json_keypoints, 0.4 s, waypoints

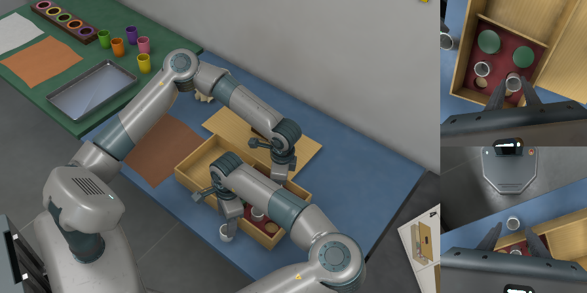R 413 35 86, 0 0 -100, 16 99 0, 65. L 612 76 65, 0 0 -100, 63 78 0, 41. Base. Camera 118 -486 1153, 30 56 -77, 88 -48 -1
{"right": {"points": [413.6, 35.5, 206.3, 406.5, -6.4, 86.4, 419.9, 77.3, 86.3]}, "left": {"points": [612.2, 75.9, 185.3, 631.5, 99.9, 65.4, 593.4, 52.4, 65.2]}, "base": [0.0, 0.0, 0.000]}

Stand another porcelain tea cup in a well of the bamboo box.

{"right": {"points": [413.0, 35.9, 206.5, 406.6, -6.3, 86.6, 419.9, 77.4, 86.4]}, "left": {"points": [612.0, 76.6, 179.3, 629.2, 96.7, 59.3, 595.7, 55.6, 59.4]}}
